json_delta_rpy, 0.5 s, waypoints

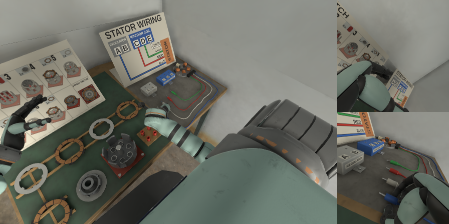R 421 -318 -2, 47 0 -88, 1 -100 1, 9, tips 15 24 91, 15 55 91, 5 37 62. L 470 44 286, -4 -98 17, -99 6 10, 81, tips 13 10 103, 18 -89 104, 3 -89 105. Base. Camera 85 -48 634, 40 -39 -83, -65 -76 5

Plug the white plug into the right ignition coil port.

{"right": {"position": {"x": 0.4, "y": 8.7, "z": 4.6}, "rotation": {"roll": 0.1, "pitch": 0.0, "yaw": 0.0}, "thumb": {"thumb_x": -0.1, "thumb_y": -0.3, "thumb_z": 0.2}, "middle": {"middle_x": 0.1, "middle_y": 0.0, "middle_z": 0.3}}, "left": {"position": {"x": 0.1, "y": -0.2, "z": 0.0}}, "base": {"forward": 0.1, "left": 0.1, "turn_left": 0.0}}
